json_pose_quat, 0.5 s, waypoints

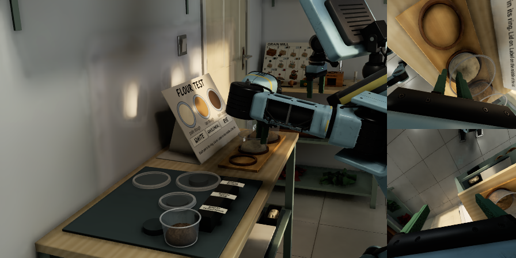R 481 -366 984, 0 0 -100, 0 100 0, 110. L 523 19 875, 19 -11 -97, 85 -47 22, 22. Base. Camera -233 1353 1370, 60 -75 -28, -78 -62 -3
{"right": {"position": [0.481, -0.366, 0.984], "rotation": [0.000, 0.000, 1.000, 0.000], "gripper": 0.110}, "left": {"position": [0.523, 0.019, 0.875], "rotation": [0.098, 0.856, 0.504, 0.055], "gripper": 0.022}, "base": [0.000, 0.000, 0.000]}

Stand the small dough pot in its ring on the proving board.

{"left": {"position": [0.511, 0.026, 0.937]}}
